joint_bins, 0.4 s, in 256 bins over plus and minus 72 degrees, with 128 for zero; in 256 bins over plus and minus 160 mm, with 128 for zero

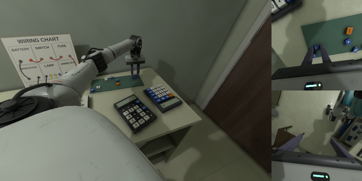R joints 12 128 16 99 -46 108 -162, 300 -410 325, 0 0 -100, 0 100 0, 128. L joints 81 51 -69 42 -108 92 -131, 558 564 24, 4 7 -100, -87 50 0, 30. Torso joints 257. Base. Head 49 40. Camera 126 64 436, 51 57 -64, 75 -66 0

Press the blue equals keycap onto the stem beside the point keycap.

128 128 128 128 128 128 128 255 128 128 128 128 128 128 128 1 128 128 128 128 128 128
